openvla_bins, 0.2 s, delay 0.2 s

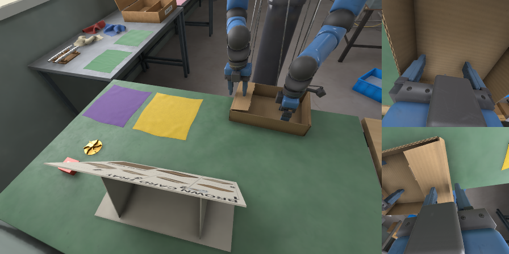R 199 -150 754, 18 66 73, -91 -16 37, 46. L 375 -42 729, 10 64 76, 36 -74 57, 94. Base. Camera 578, -9 -64 -76

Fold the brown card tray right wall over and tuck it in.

129 131 131 131 124 132 110 128 128 128 128 128 128 255 128 128 128
